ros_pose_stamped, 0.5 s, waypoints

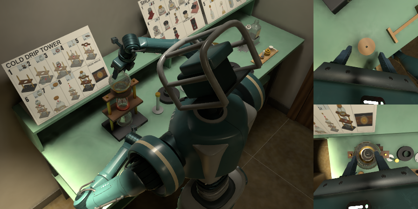R 556 -59 361, 38 7 -92, 17 -98 0, 51. L 336 42 53, 20 -25 -95, -77 -63 0, 79. Base. Camera -278 529 1244, 48 -48 -74, -70 -71 0
right_pose: {position: {x: 0.5556, y: -0.0586, z: 0.3608}, orientation: {x: -0.976, y: -0.085, z: -0.198, w: 0.020}}
right_gripper: {position: 0.0513}
left_pose: {position: {x: 0.3364, y: 0.0418, z: 0.0526}, orientation: {x: 0.892, y: -0.423, z: 0.146, w: 0.071}}
left_gripper: {position: 0.0795}
base: {forward: 0.0000, left: 0.0000, turn_left: 0.000}

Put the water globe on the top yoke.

right_pose: {position: {x: 0.5549, y: -0.0587, z: 0.3502}, orientation: {x: -0.976, y: -0.085, z: -0.199, w: 0.019}}
right_gripper: {position: 0.0429}
